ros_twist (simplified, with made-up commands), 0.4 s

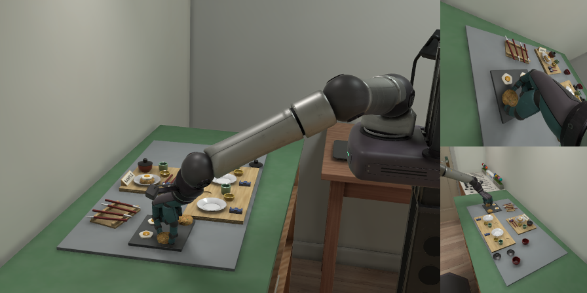R 579 354 34, 0 0 -100, 77 -64 0, 23, tips 15 19 124, 15 72 125, 7 43 69, -10 40 62, -21 39 56. Base. Camera 211 1467 689, 20 -92 -34, -98 -22 3

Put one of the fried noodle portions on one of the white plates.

twist: {linear: {x: -0.002, y: -0.009, z: 0.031}, angular: {x: 0.00, y: 0.00, z: 0.00}}
gripper: {position: 0.008}
thumb: {thumb_x: 0.000, thumb_y: 0.000, thumb_z: 0.000}
index: {index_x: 0.000, index_y: 0.000, index_z: 0.000}
middle: {middle_x: 0.000, middle_y: 0.000, middle_z: 0.000}
ring: {ring_x: 0.000, ring_y: 0.002, ring_z: -0.002}
little: {little_x: -0.001, little_y: 0.003, little_z: -0.002}
cmd_vel: {linear: {x: 0.000, y: 0.000}, angular: {z: 0.000}}
